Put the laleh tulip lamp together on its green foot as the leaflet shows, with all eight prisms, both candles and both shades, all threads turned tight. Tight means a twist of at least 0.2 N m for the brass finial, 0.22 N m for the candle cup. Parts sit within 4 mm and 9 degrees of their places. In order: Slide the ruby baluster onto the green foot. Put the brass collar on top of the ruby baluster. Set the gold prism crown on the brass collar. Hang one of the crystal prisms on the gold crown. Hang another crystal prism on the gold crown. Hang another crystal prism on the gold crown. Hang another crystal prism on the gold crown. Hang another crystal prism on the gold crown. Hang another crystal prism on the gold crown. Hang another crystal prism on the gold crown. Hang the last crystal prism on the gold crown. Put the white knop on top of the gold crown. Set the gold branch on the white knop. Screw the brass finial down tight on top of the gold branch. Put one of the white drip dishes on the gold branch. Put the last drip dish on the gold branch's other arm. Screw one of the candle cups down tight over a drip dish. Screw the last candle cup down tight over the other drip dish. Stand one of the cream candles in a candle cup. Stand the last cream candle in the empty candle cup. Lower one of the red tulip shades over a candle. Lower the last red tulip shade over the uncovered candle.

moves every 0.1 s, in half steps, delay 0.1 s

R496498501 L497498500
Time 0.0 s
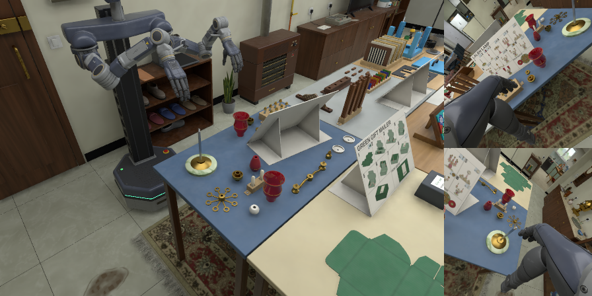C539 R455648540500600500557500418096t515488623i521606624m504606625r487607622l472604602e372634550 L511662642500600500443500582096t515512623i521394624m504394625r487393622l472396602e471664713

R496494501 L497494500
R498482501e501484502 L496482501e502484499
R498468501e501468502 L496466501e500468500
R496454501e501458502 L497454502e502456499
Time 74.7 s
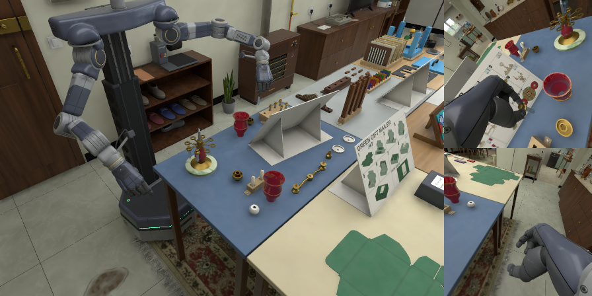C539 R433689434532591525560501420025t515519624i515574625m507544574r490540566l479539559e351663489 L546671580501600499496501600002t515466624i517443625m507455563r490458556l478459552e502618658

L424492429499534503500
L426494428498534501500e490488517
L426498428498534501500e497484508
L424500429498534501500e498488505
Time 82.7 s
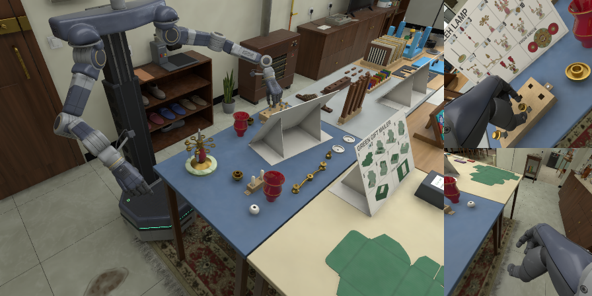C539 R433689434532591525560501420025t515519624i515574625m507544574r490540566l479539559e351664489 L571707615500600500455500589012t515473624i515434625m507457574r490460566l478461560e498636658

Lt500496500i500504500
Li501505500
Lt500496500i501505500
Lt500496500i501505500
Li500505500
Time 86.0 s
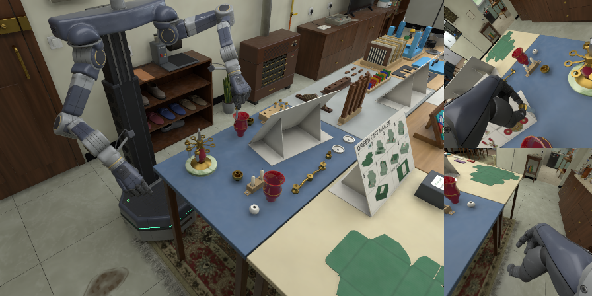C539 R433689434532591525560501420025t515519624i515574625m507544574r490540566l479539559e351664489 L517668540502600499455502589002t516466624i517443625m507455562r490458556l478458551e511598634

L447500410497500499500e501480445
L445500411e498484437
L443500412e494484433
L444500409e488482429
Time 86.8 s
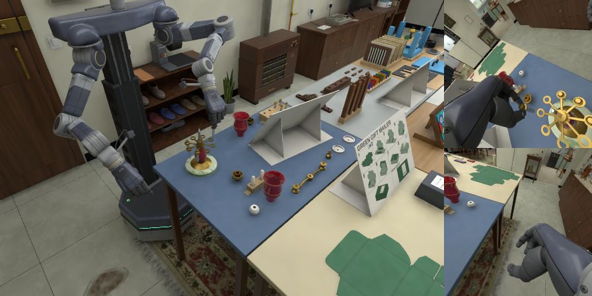C539 R433689434532591525560501420025t515519624i515574625m507544574r490540566l479539559e351664489 L490668502503600499455502589002t516466624i517443625m507455562r490458556l478458551e509602594

L483526466
L495518485
hold
hold
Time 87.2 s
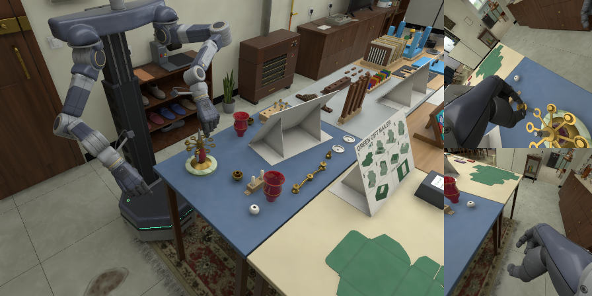C539 R433689434532591525560501420025t515519624i515574625m507544574r490540566l479539559e351664489 L485672494504600498455503589002t516466624i517443625m507455562r490458556l478458551e506605585

hold
L504516494501500502500
L506530493
L506536493503500503500
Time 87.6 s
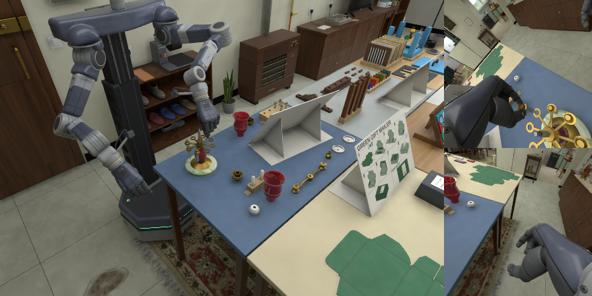C539 R433689434532591525560501420025t515519624i515574625m507544574r490540566l479539559e351664489 L485673495504600498455503589002t516466624i517443625m507455562r490458556l478458551e506606585

L504536494t503484495i501514495r500499500
L502548495e502494504
L502558495
L503556497
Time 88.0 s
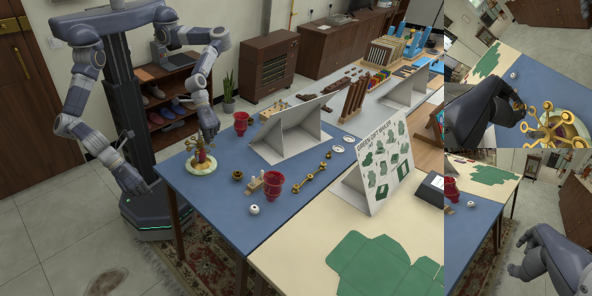C539 R433689434532591525560501420025t515519624i515574625m507544574r490540566l479539559e351664489 L485682494503600499454502589002t517465624i516442625m507455562r490457556l478458551e505610583

L505544496
L504524494t501486495i503516494
L502510495
hold
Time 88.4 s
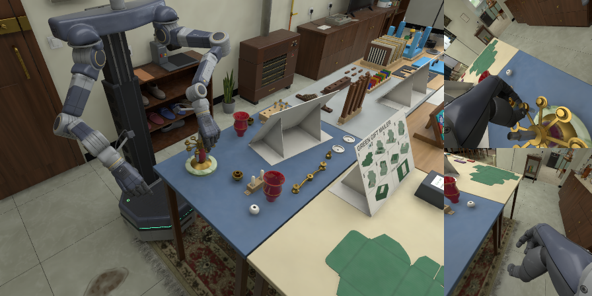C539 R433689434532591525560501420025t515519624i515574625m507544574r490540566l479539559e351664489 L485690494503600499455502589001t517464624i516442625m507455562r490457556l478458551e505615582

hold
hold
Lt500491497i501510496
Lt500499500i500502500
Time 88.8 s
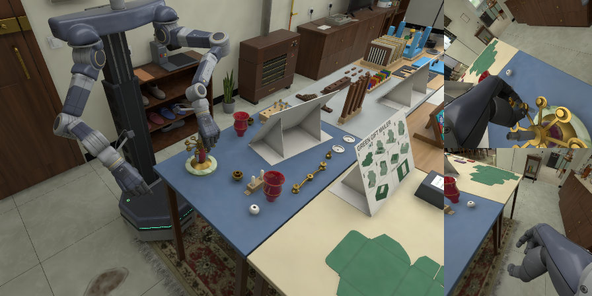C539 R433689434532591525560501420025t515519624i515574625m507544574r490540566l479539559e351664489 L485690494503600499455502589001t517465624i516442626m507455562r490457556l478458551e505615582

Lt500501500i500499500
L505502496t500502500i500497500
L503492497t500503500i500497500
L503480497t500506500i500493500m500500502r500501501l500501501
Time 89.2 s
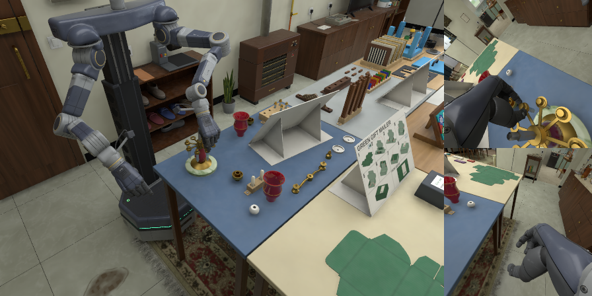C539 R433689434532591525560501420025t515519624i515574625m507544574r490540566l479539559e351664489 L485690494503600499454502589004t517467624i516440626m507455562r490457556l478458551e505615582

Re472514530 L507466501501498502500t499505500i499495500m500503504r500502504l500500503e512452521
L516460511501496502500m500501505r500501504l500501504e514442531
Re469514529 L534468533503494501500t498501500m499501508r500501507l501502506
L554480557503492501500
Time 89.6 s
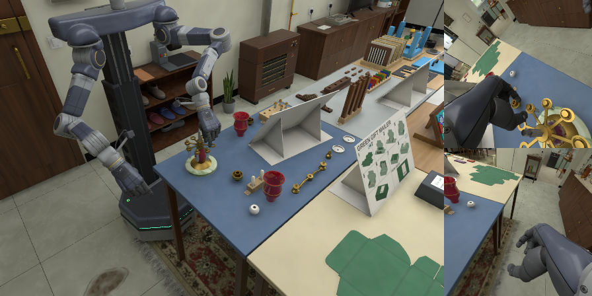C539 R433689434532591525560501420025t515519624i515574625m507544574r490540566l479539559e351664489 L486684495503600499453502588011t517472624i515434626m507456565r490459558l478458553e506610584

L567492571501492502500r500501505l500501502
L571506576501490502500m500500502r500500502l500500502
L573508575501490502500m500500502r500500502e521470605
L571512576501490502500m500500502e513468604
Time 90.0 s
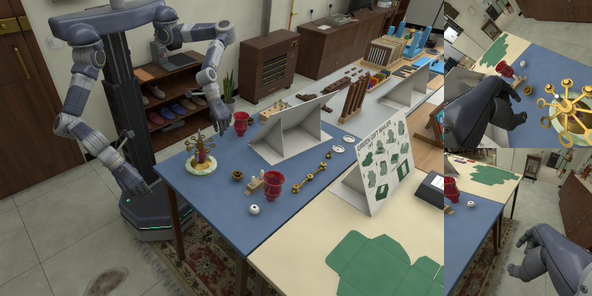C539 R433689434532591525560501420025t515519624i515574625m507544574r490540566l479539559e351664489 L499680511503600500447502585012t515472624i515434626m506457572r490460565l478460558e512607600

L571514576501490502500e508470610
L572514577501490502500e500470607
L574514577503490501500
L574514577501490502500
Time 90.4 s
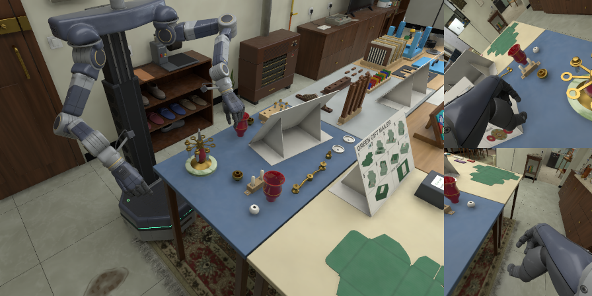C539 R433690434532591525560501420025t515519624i515574625m507544574r490540566l479539559e351664489 L514682529502600500441502580012t515472624i515434626m506457574r490460566l478460559e514604618

L575514578501490502500e482474611
L575514578501490502500e476466603
L576514578501490502500e472470598
L576514578501490502500e467470598
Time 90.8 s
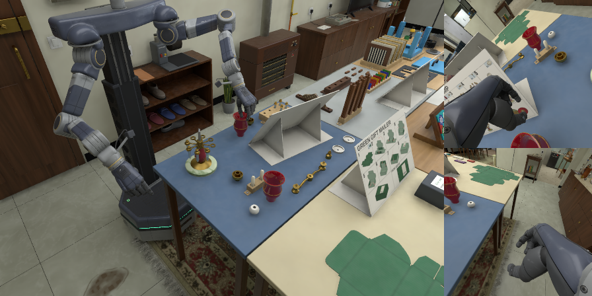C539 R433689434532591525560501420025t515519624i515574625m507544574r490540566l479539559e351663489 L529684547502600500435501576012t515472624i515434626m506457574r490460566l478460559e512603633

L577512579501490502500e465470592
L577512579501490502500e462468587
L580514580500490500500e461470583
L580512580500490500500
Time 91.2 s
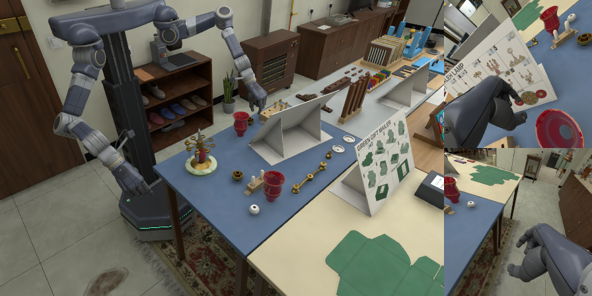C539 R433689434532591525560501420025t515519624i515574625m507544574r490540566l479539559e351664489 L544686565501600501429500571012t515472624i515434626m506457574r490460566l478460559e509601643

L578512581500490500500
L577512579500490500500e458488578
L577512579500490500500e460498573
L577512579500490500500e457504574
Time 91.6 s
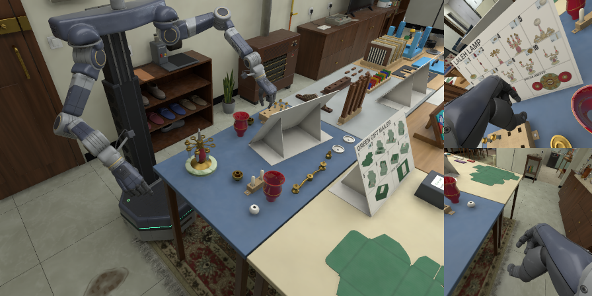C539 R433689434532591525560501420025t515519624i515574625m507544574r490540566l479539559e351664489 L559689583500600500424500565012t515472624i515434626m506457574r490460566l478460559e506604652

L580512580500490500500e457512570
L580514580500490500500e462516561
L576518578502490499500
L574520572501490497500
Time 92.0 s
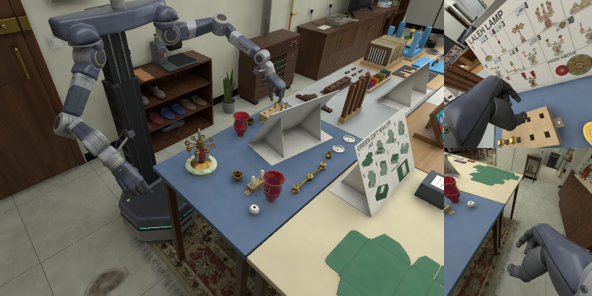C539 R433689434532591525560501420025t515519624i515574625m507544574r490540566l479539559e351664489 L574692601499600500419499559012t515472624i515434626m506457574r490460566l478460559e504614656

L560524556499492498500
L545526537500494500500
L528518518
hold
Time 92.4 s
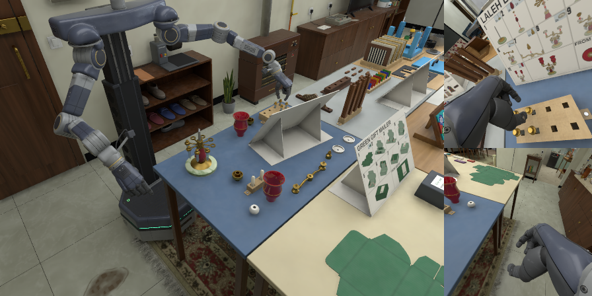C539 R433689434532592525560501420025t515519624i515574625m507544574r490540566l479539559e351664489 L585696614499600500416499554012t515472624i515434626m506457574r490460566l478460559e504623654

L511504500
hold
L511508500
L512526497499500498500e472486550
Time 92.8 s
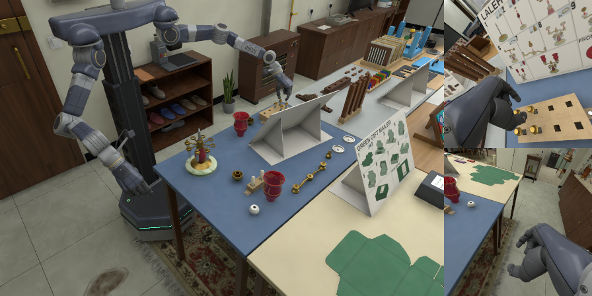C539 R433689434532591525560501420025t515519624i515574625m507544574r490540566l479539559e351664489 L586697615500600500416499554012t515472624i515434626m506457574r490460566l478460559e504624654

L512542497
L513550499
L514548498
L513532499
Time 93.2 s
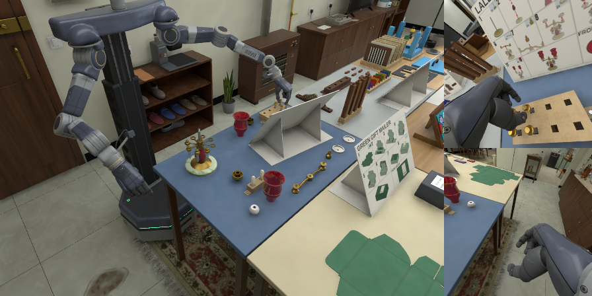C539 R433689434532591525560501420025t515519624i515574625m507544574r490540566l479539559e351664489 L586704615500600500416500554012t515472624i515434626m506457574r490460566l478460559e504628652

hold
hold
Lt500496500i500505500
L513504499500502500500t500495500i501506500
L512504497i501507500
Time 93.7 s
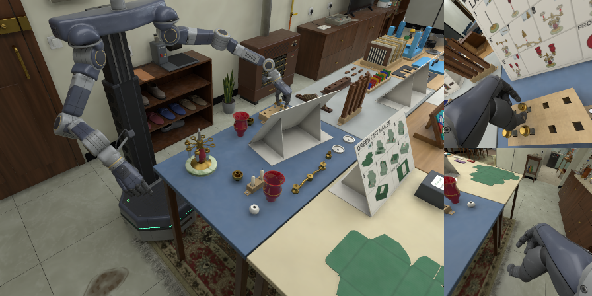C539 R433689434532591525560501420025t515519624i515574625m507544574r490540566l479539559e351664489 L586707615500600500416500554011t515472624i515434626m506457574r490460566l478460559e504631651

L512504497500500500500t500496500i501506500
Lt500496500
Lt500498500
Lt500495498i501507497r500500499
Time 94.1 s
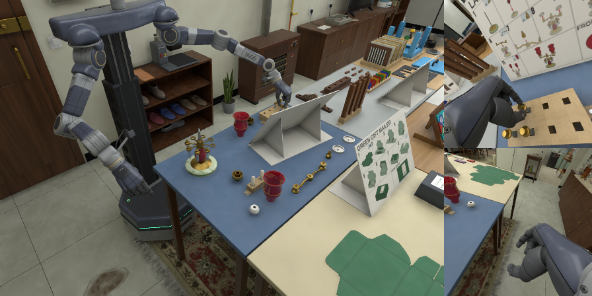C539 R433689434532591525560501420025t515519624i515574625m507544574r490540566l479539559e351664489 L586707614500600500416500554003t515467625i516441626m506457574r490460566l478460559e504631651

Lt501489496i502513495m500500497r500500497l501500498
L512502501t501485495i502516494
L511496500t502484494m500500497r500500497l501500497
L511476500t502484495i503515494m500500497r500500497
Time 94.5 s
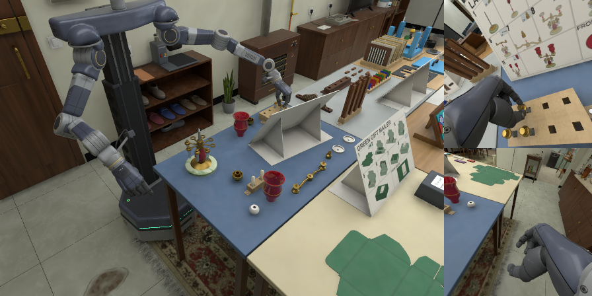C539 R433689434532591525560501420025t515519624i515574625m507544574r490540566l479539559e351664489 L586707614500600500416500554002t515466624i516443625m506457572r490460564l479460558e504631651

L511458500t502487496i502513495m500500497r500500497l500500498e475442566
L507446497t501492498i501508497m500500497r500500497l500500498
L497444488500502500500t501493498i500506498m500500497r500500497l500499498
L474448472500504500500t501493498m500500497l500499498
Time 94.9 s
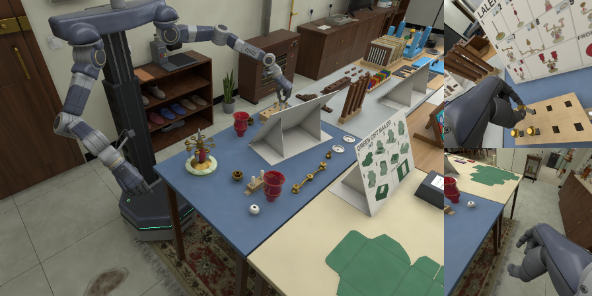C539 R433689434532591525560501420025t515519624i515574625m507544574r490540566l479539559e351663489 L586698614500600500416500554002t515466624i516443625m506456568r490460561l479460555e504624654

L451450454500506500500t501492498i501508498m500500497r500499498l500499498e456410579
L433458442500508500500l500499498e458404567
L426466437498508501500t502491498i502510497m500499498r499499498e455404557
L424470433498508501500t502489497i502511496m500499498
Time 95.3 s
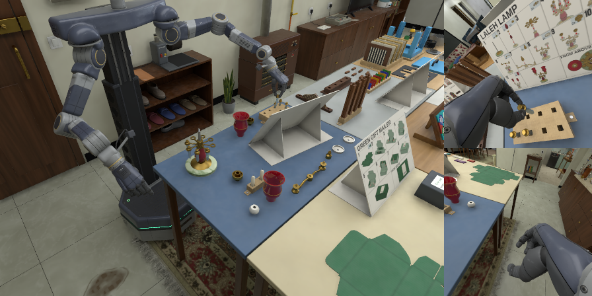C539 R433689434532591525560501420025t515519624i515574625m507544574r490540566l479539559e351663489 L575687606501600501418501558002t515467624i516443626m506456565r490459558l478459553e502611659

L426472432501508502500t502487496i502512495r500499499l500500499
L426474432499508503500t502485495i502514495r500499499e462408523
L426474432498508501500t502483494i502515494e460426529
L424474433498508501500r500499499e460454538
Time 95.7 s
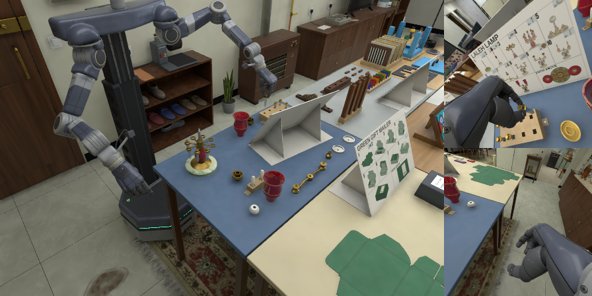C539 R433689434532591525560501420025t515519624i515574625m507544574r490540566l479539559e351664489 L557680591502600500422501562002t515466624i516443625m506455563r490458557l478459551e501596658

L426472432498508501500t502484495e462478543
L428476432500508500500t502485495e469480538
L428480432500508500500e476490530
L426482432500508500500e483502525
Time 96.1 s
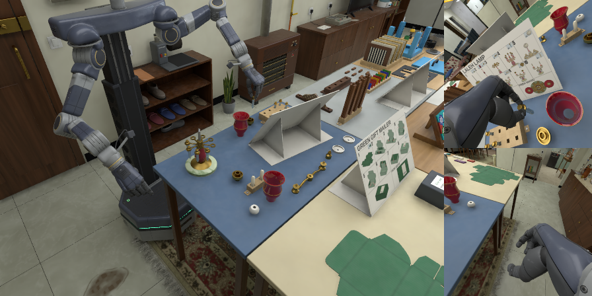C539 R433689434532591525560501420025t515519624i515574625m507544574r490540566l479539559e351664489 L538674576502600500426501567002t515466624i516443626m506455563r490457556l478459551e501594657

L423484431498508501500e489494514
L425486431498508501500
L423490431500508500500
L422494430500508500500t501487496i502513495e509490476
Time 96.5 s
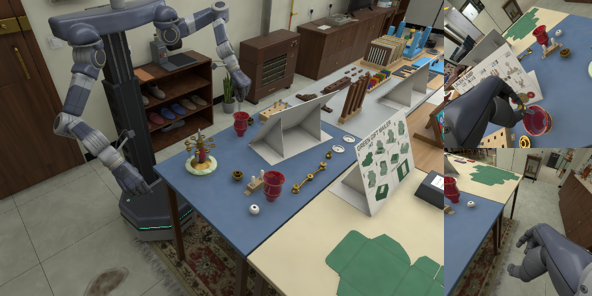C539 R433689434532591525560501420025t515519624i515574625m507544574r490540566l479539559e351663489 L520670562502600499430502572002t515466624i516443625m506455563r490457556l478459551e506597650

L422498430500508500500t501489496i502511496e512490459
L422500430498508501500t502490497i502510497e513494450
L421500430498508501500t501493498i501506498e512494440
L421502430500508500500e510492425
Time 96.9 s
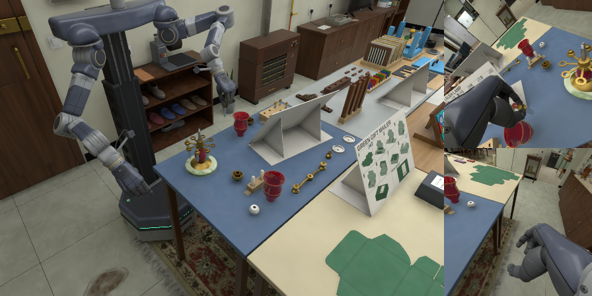C539 R433689434532591525560501420025t515519624i515574625m507544574r490540566l479539559e351663489 L502668547503600499435503576002t515466624i516443626m506455563r490457556l478459551e511599635

L420502429500508500500t501493498r500500501e507496413
L418504429501506502500m500500501e501500405
L421506430500506500500e491496397
L422510434500508500500e484494400
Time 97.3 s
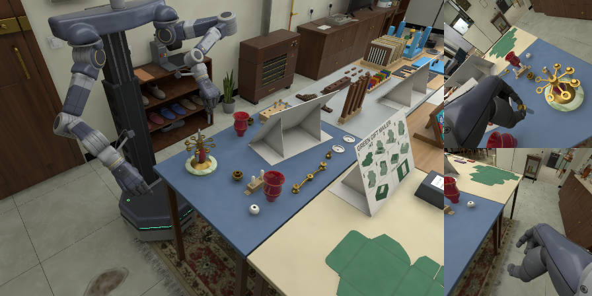C539 R433689434532591525560501420025t515519624i515574625m507544574r490540566l479539559e351663489 L483668532503600499439503579003t515466624i516442626m506455563r490457557l478459551e513602613

L429514440500508500500e478498407
L450522457e479502428
L473526475500502500500
L490518487499502503500
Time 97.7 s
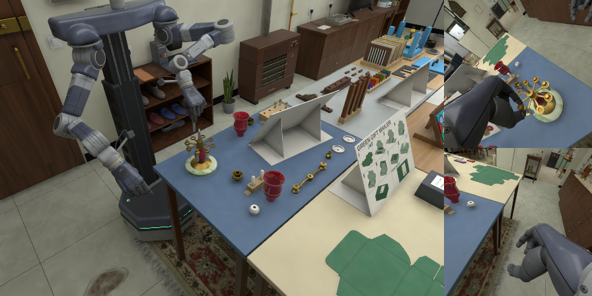C539 R433690434532591525560501420025t515519624i515574625m507544574r490540566l479539559e351664489 L468671520504600499443503582002t515466624i516442626m506455564r490457557l478459551e510605594

hold
hold
hold
L503516492
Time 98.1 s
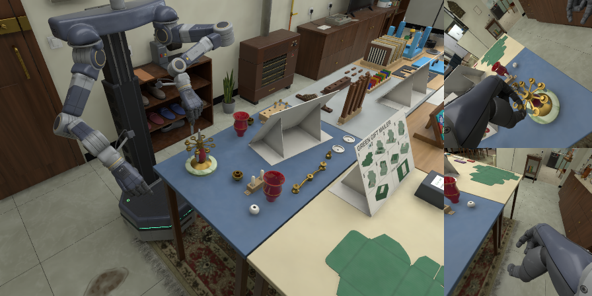C539 R433689434532591525560501420025t515519624i515574625m507544574r490540566l479539559e351664489 L467673518503600498443504582002t515466624i516442626m506455564r490457557l478459551e509607592

L505528487
L504534489
L502538495
L501550497e495510485
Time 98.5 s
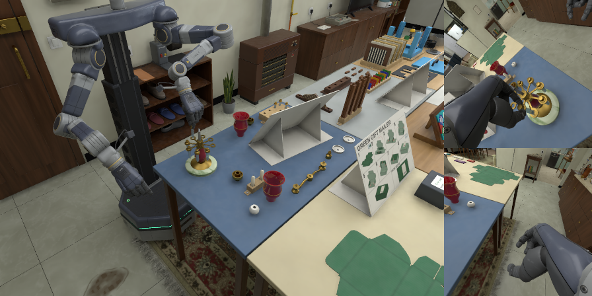C539 R433689434532591525560501420025t515519624i515574625m507544574r490540566l479539559e351664489 L467676517503600498443504582002t515466624i516442626m506455564r490457557l478459551e509609591

Re470514531 L503558497e493514484
L504556498e491516484
L502544499e496512491
L501526497e497504493
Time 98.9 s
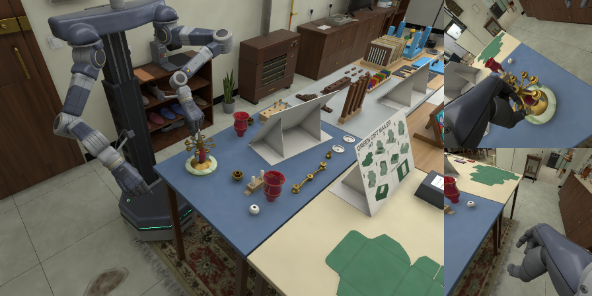C539 R433690434532591525560501420025t515519624i515574625m507544574r490540566l479539559e351664489 L468688517503600498443504582002t515466624i516442626m506455564r490457557l478459551e508615589

Le498498495
L502506499502500499500
hold
hold
